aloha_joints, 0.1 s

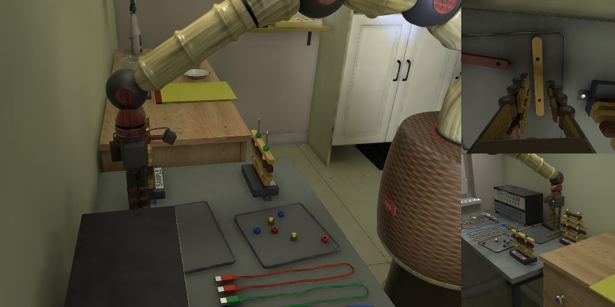R joints 1 58 18 47 0 56 -12, 820 -13 840, -1 0 -100, 19 -98 0, 26. Torso joints 252. Base. Camera 735 781 1384, -14 -88 -46, -99 14 3
[0.017, 1.008, 0.319, 0.828, 0.000, 0.985, -0.209, 0.20, 0.252, 0.000, 0.000, 0.000]

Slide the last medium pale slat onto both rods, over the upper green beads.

[0.017, 1.013, 0.319, 0.825, 0.000, 0.983, -0.209, 0.20, 0.252, 0.000, 0.000, 0.000]
